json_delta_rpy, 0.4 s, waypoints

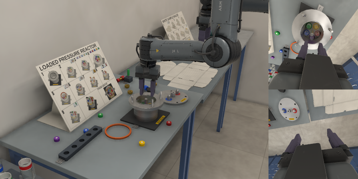R 200 -270 1100, 0 0 -100, 0 -100 0, 94. L 312 157 960, 0 0 -100, -98 -18 0, 37. Base. Camera -163 1183 1510, 42 -80 -43, -88 -47 1

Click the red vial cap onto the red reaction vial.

{"right": {"position": {"x": 0.0, "y": -0.1, "z": 0.0}}, "left": {"position": {"x": -43.3, "y": -5.6, "z": 11.4}, "rotation": {"roll": 0.3, "pitch": 0.0, "yaw": -46.1}, "grip": 0.40}, "base": {"forward": 0.0, "left": 0.1, "turn_left": 0.0}}
